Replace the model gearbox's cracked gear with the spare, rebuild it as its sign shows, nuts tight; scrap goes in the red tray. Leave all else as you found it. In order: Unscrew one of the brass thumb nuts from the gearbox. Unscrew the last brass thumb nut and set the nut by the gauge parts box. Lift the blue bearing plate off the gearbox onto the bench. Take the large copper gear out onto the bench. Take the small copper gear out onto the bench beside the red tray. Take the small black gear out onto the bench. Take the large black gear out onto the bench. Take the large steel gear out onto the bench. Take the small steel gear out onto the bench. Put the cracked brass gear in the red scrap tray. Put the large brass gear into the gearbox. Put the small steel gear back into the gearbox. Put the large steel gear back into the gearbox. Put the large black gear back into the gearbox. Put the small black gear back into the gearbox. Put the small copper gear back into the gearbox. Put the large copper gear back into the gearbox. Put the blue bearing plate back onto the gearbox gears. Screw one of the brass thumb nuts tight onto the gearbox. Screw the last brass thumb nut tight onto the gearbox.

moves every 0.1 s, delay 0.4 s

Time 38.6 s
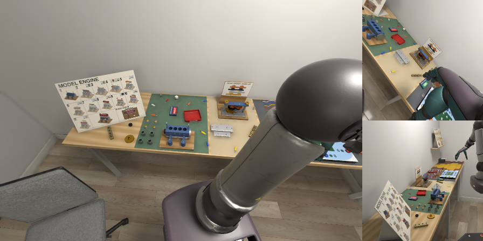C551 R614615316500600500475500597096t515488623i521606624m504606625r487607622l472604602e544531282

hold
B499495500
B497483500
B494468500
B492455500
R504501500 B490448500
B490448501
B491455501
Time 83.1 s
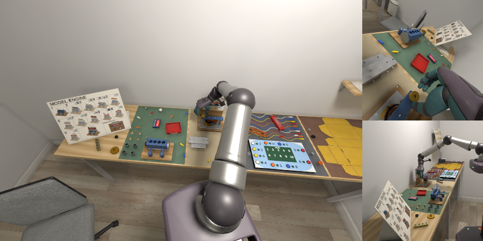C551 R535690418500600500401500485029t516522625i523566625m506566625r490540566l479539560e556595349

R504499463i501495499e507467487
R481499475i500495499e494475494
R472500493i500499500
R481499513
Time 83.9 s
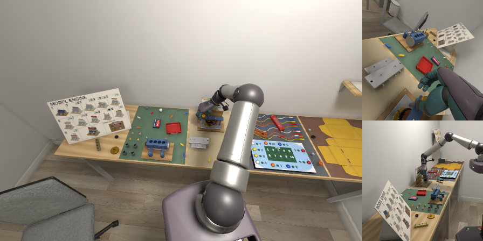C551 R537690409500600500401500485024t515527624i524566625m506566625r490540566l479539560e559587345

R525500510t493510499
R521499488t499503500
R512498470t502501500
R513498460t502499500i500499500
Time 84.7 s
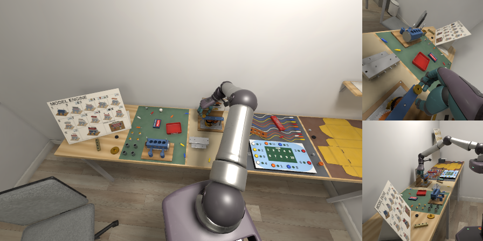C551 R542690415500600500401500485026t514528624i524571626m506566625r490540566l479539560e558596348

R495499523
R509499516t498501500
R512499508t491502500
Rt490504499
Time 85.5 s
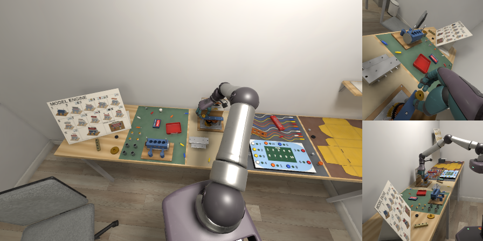C551 R539690414500600500401500485026t516525625i524566625m506566625r490540566l479539560e558592347

R501499501t501501500
R505499510t502501500
R509499518t503501500
R507499508t502499500
R504499490t502499500
R509499472i499495499
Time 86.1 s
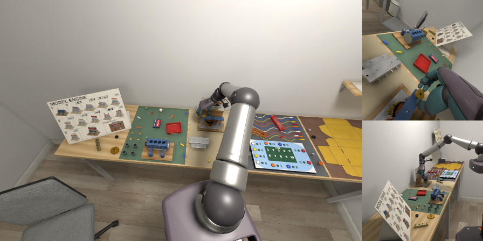C551 R540690414500600500401500485023t512528624i524566625m506566625r490540566l479539560e559593347

R512499464
R494499471i500494498
R473499483i500498499e489482498
R474499504i500501500m500495498
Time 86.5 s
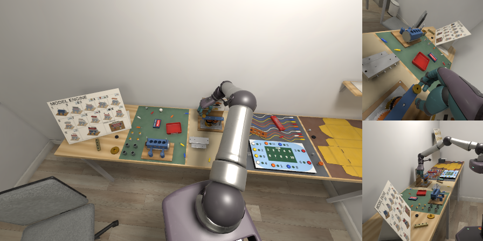C551 R541690417500600500401500485025t514528624i524570626m506566625r490540566l479539560e559596348

R488499520m500499500
R492499528
R489499530t496500500
R503499528t490501500
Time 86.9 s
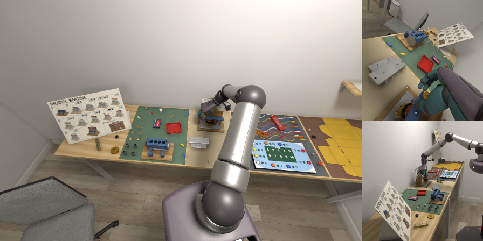C551 R540689409500600500401500485023t515528624i524564624m506567625r490540566l479539560e560587345

R522500521t488508499
R525500499t495506499
R516498478t500502500
R507498465t503500500
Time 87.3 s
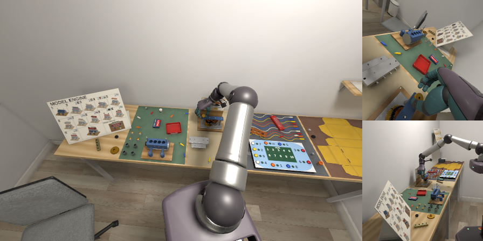C551 R536689416500600500401500485031t523520625i523566625m506566625r490540566l479539560e556593349

R507499465i500497500
R501500483i500496500
R493501503
R489501512
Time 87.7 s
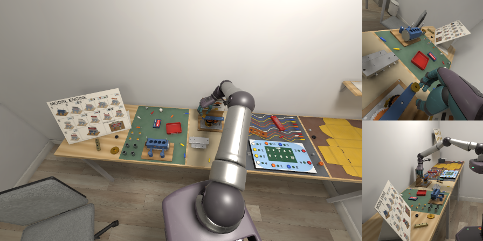C551 R541689418500600500401500485025t512528624i524569626m506566625r490540566l479539560e558597348

Rt500505500i500494500
Rm500500499
R499499499500501500500i500494500
Rt500504499i499497499m500497500
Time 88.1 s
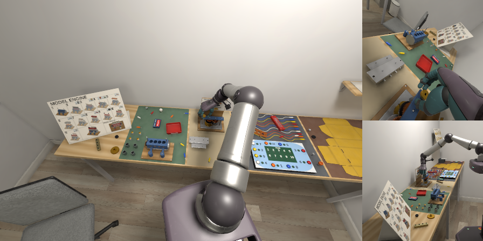C551 R542689412500600500401500485025t515527624i524566626m506569626r490540566l479539560e560590346

R499499499500500500500t501513496i499494497m500493498r500500498l500500498
Rt503521493i498490496m500490497r500500497
Rt503523492i498489496m499491496l500500497
R499497499i498488497m499491497r500500497
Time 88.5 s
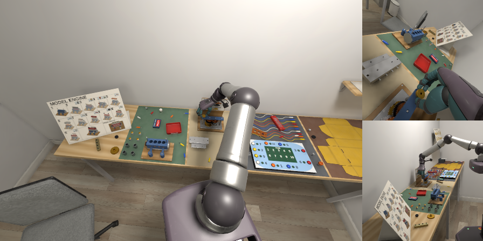C551 R540690414500600500401500485020t515529625i524562626m506567625r490540566l479539560e559592347

R499495499i498488496r500500497l501501498
R499493499l501501498
R499492499r500500497l500501498
R499490499t501516495i499492497m500495498l500500498
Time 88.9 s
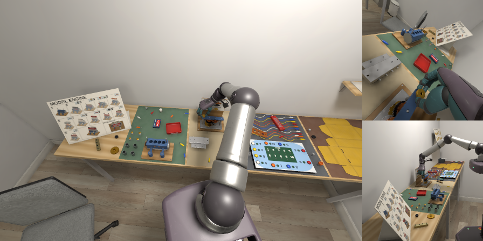C551 R540690414500600500401500485016t515531624i524561625m506563624r490540563l479539557e559593347

R499489499r499501497l500500498
Rl500501498
Rl500501498
hold
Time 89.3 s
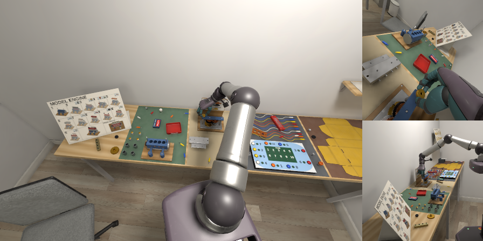C551 R540688414500600500401500485015t515531624i524560625m506562625r491540560l479540555e559592347

Rt503515495r500501499l500501499
hold
hold
R490499501500503500500
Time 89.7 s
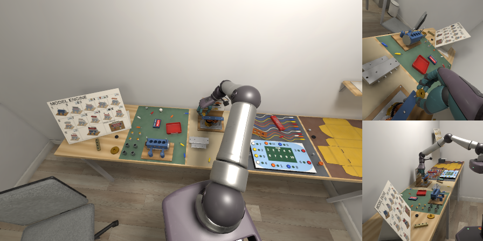C551 R539686414500600500401500485015t514532624i525560625m506563625r490541557l478541552e558590346

R479499504500506500500
R462499508500511500500
R450498511501515500500
R441498513501518500500
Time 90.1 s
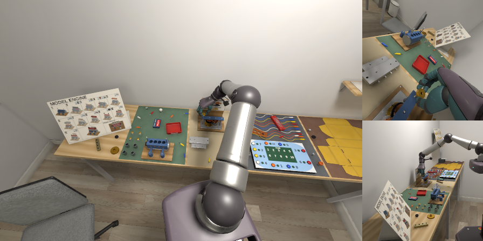C551 R540686414500600500401500485015t514532624i525561625m506563625r490542556l478542551e558590346

R437498514501520500500t503516495i497490497m500493497r500501499e469487504
R434499515500520500500t504518494m500492497
R434499515500521500500t504520493i497488496m500491496
R434499515500520500500t503521492
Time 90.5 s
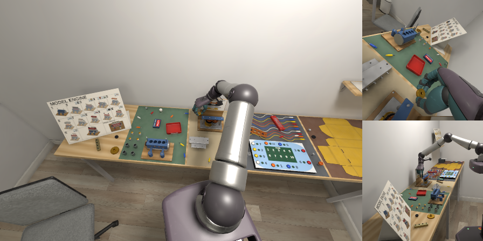C551 R530686416500600499400500495015t514532624i525561625m506563625r490542556l478542551e555588347

R434499515501521500500i498487495
R434499515501520500500
R435501515501520500500
R438510514501520500500
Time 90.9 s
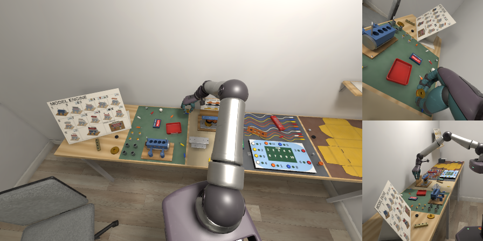C551 R510686422500600499401500517015t516532624i524561626m506563625r490543556l478542551e545585348

R443523513501521500500
R455538510501521500500
R467550507501520500500
R481554504501518500500
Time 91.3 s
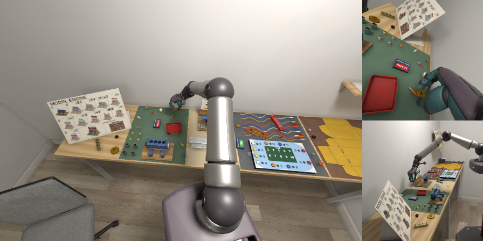C551 R489686427500600499408501539015t515532624i525561625m505563624r490543556l478542551e532584349

R491553501501515500500
R497545500
R500535499500505500500
R501523499t503517494i497489496m501493497
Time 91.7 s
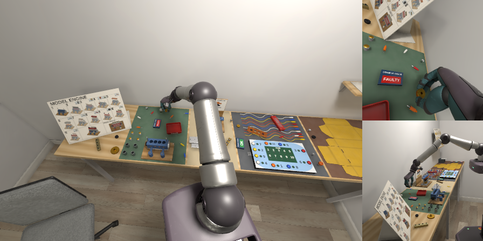C551 R473696431500600500419501559015t515532624i525561625m505563624r490543556l478542551e519590351

R501514499t502511497i498493497m501496498
R501506499t501504499i499497499m500498499
R501501499t500499500i500501500m499501500
Rt500498500i500503500m499503500
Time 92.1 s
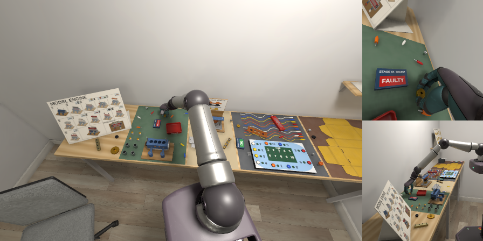C551 R470712432500600500427500569014t515532624i525561625m505563624r490543556l478542551e516601353

R501498499t500496500i500505500m500505500
Rt500491500i500511500m500510500r500498504l501498503
Rt500493500i500508500m501506501r500499503l500499503
Ri499504500r500498506l500499504
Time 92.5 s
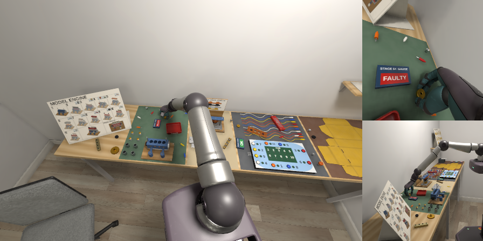C551 R470715432501600500428501569018t515530624i525562625m506564625r490543556l478542551e515604354

Rr500499504l500499502
Rm500499500l500500502
Rr500500502l501499504
R502499499r500500502l501498503
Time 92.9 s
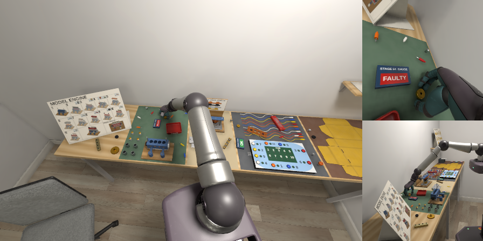C551 R470715432501600500428501569034t515523624i525572625m506573625r490541559l478541553e515604354

Rr500500502l501499503
Rr500500502
Rr500500502
hold
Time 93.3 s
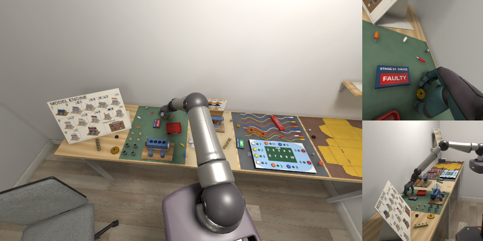C551 R470715432501600500428501569035t515522624i524572625m506572625r490540563l478540557e515604354

hold
R501490500
R501479499
R503465499
R508457497e502464492
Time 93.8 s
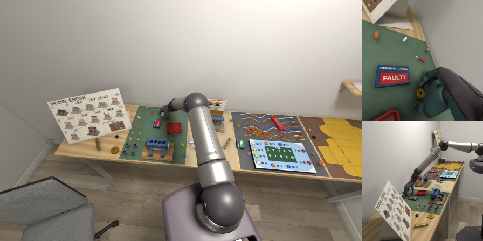C551 R470715432501600500428501569035t515522624i524572625m506572625r490540566l479539560e516604354

R522458495e513462492
R536465491e525464493
R545478489e534473495
R546488489e535482496
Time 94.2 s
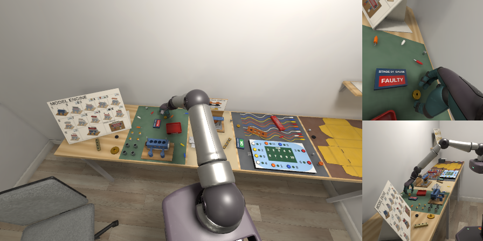C551 R471708432501600500428501569035t515522624i524572625m506572625r490540566l479539560e516600353

R533495492e525491498
R518498495e513496499
Re504500500
hold
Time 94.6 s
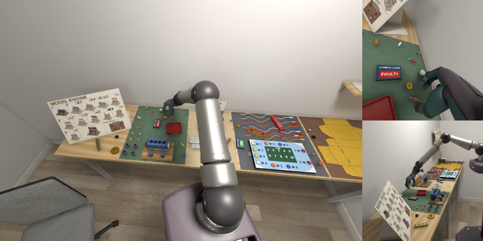C551 R481698429501600500428500569035t515522624i524572625m506572625r490540566l479539560e522588351

hold
hold
Rt500499501i500502501
Rt500492502i499510502m499491494
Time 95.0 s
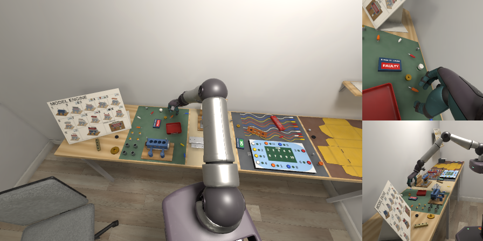C551 R487697428500600500428501569035t515522624i524572625m506572625r490540566l479539560e529585350

Rt500480501i496522501m499476477
Rt500473499i495528498m500475462
Rt500475497i494522496m498486464
Rm500495478
Ri496504498m501498490
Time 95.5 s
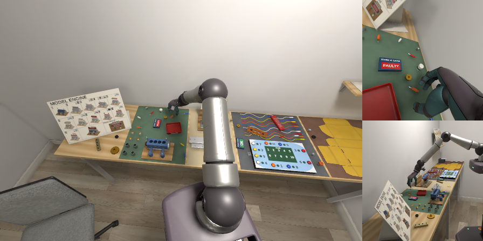C551 R487697428501600500428501569041t515516626i523579627m506565621r490540566l479539560e529585350

Ri498501500m501499494
Rm501500495
hold
R501498499t500505501i500490502
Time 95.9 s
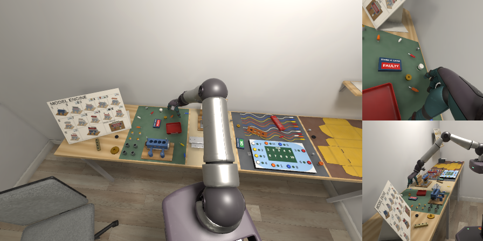C551 R487697428501600500428501569071t515489623i516605624m505544580r490540566l479539560e529585350

R502492499500503500500t500512501i500483499
R505485498501506500500t500514501i500485497
R515481496501510501500t500512498i500487488
R528481493501513501500t500511491i501488484
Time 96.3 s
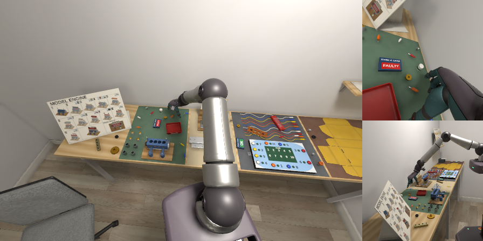C551 R487697428501600500428501569072t515488623i515605624m506544574r490540566l479539560e529585350

R541487490500516500500t501513483i501490488
R549493488500518500500i501497494
R552497488500518500500t500509491i500498499
R554499487501519500500t500503497i500498500
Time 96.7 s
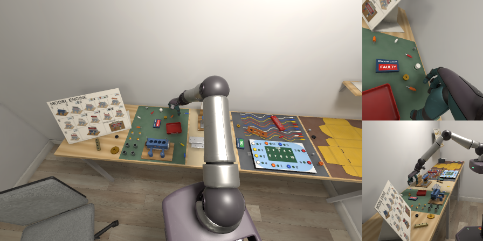C551 R490693427500600500433500574043t515505623i515582617m506544574r490540566l479539560e529581348

R555499487501519500500t500503499
R554499487501519500500i500498499
R554499487500519500500t500506499i501494498m500500498r500500498l500500498
R554500487500519500500t500501500i500498500m500499500r499500500l500500499
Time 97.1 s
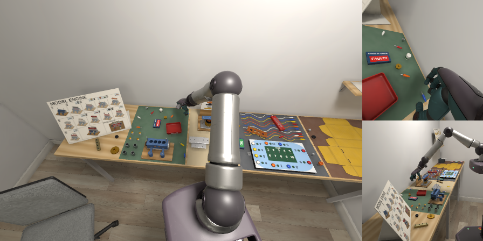C551 R505691424500600501448499586027t516518607i516575608m506544574r490540566l479539560e537575345

R554499487500519500500t501505499i501495499m500500498r500500498l500500498
R554499487500519500500t500498500i499503501m500500501r500500501l500500501
R554499487501519500500
R553500487501518500500e529498487
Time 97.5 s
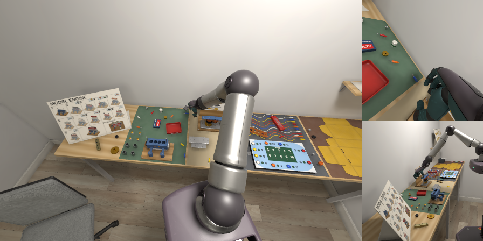C551 R522691421500600501468499595020t516522606i517571606m506544573r490540565l479539559e548571341

R549500488501517500500i500501500e526499488
R544499489500515500500e521499489
R536500491500513500500e515499492
R528499492500510500500
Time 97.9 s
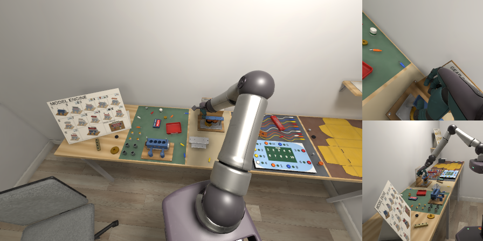C551 R539691417500600502489498599022t516521606i517573607m506543574r490540566l479539559e556569337

R518499495
hold
hold
hold
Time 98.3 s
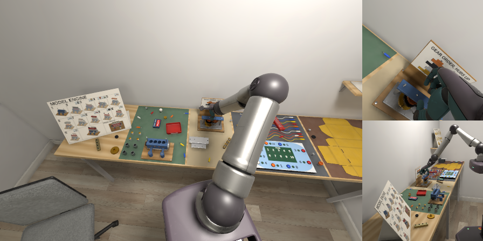C551 R553691414500600502505498600023t516520606i517573607m506543574r490540566l479539560e564569333

hold
hold
hold
hold
R499499499
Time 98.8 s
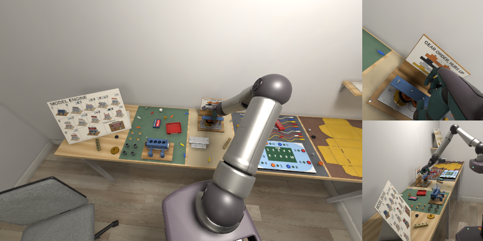C551 R556691413500600502509498600023t516520606i517573607m506543574r490540566l479539560e566569332

hold
R499499499500501500500
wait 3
R500507498
R500514498
R500518498
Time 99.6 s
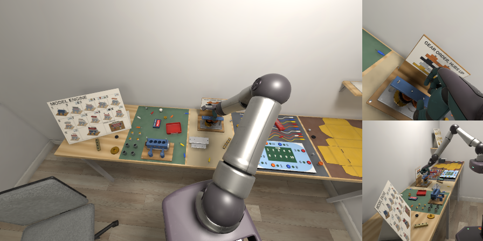C551 R556691413500600502510498600023t516520606i517573607m506543574r490540566l479539560e565569332

R500516499
R500512499
Rt501505500i501495500
R500503499
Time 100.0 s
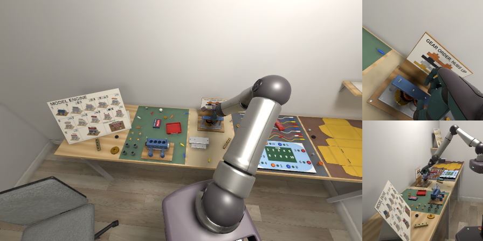C551 R556694413500600502510498600023t516520606i517573607m506543574r490540566l479539560e567570333

Ri501495500
Rt500502500i500495500
Ri500496500
Rt500498500i499500500
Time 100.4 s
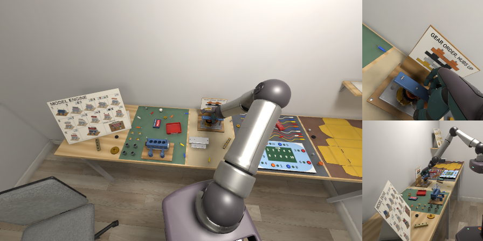C551 R556697413500600502510498599019t517523606i517570607m506543574r490540566l479539560e569575334

Rt500501499i500498499m500500499r500500499
Rt501504499i501495498m500500497r500500497l501500497
Rt500507498i501493497
Rm500500497r500500497
Rt500507498i501492497m500500497r500500497l501500497
R500497499m500500497
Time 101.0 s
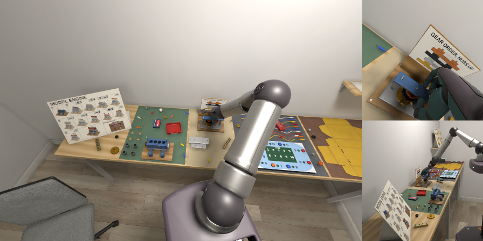C551 R556698413500600502510498599015t517525606i517566607m506543574r490540566l479539560e570575334

R500492499m500500497r500500497l500500498
R500486499m500500497r500501497l500500498
R500482499
R500481499m500500497r500501498l500501498
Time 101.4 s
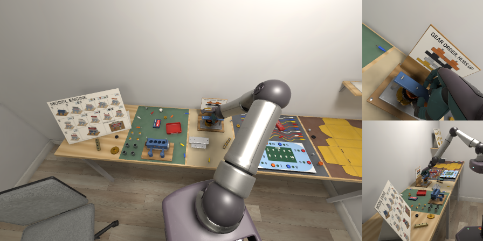C551 R556698413500600502510498599013t517527606i517566607m506544570r490540562l479539556e570575334

R499481498
R500481497
R500480494m500501498r499501499l500501499
R504483483
